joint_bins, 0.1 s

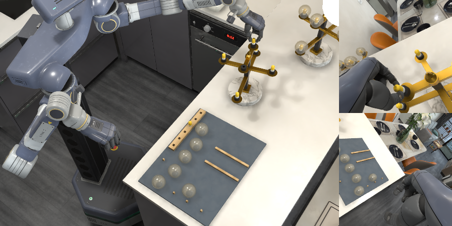R joints 91 90 -36 107 101 -105 12, 343 -372 411, 0 0 -100, 99 15 0, 24, tips 15 20 125, 15 74 126, 6 44 75, -10 40 66, -21 40 59. L joints 38 84 -54 50 58 -75 4, 697 352 284, 1 -1 -100, -100 -1 -1, 3, tips 16 -35 124, 15 -60 125, 7 -45 63, -10 -43 56, -22 -41 51. Torso joints 702. Base. Camera 863 -1020 1614, -24 55 -80, 95 31 -8

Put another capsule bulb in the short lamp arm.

128 128 128 128 128 128 128 63 128 128 128 128 128 128 128 128 128 128 128 128 128 128 128 128 128 128 128 128 128 128 0 128 128 128 128 128 128 128 128 128 128 128 128 128 128 128 128 128 128 128
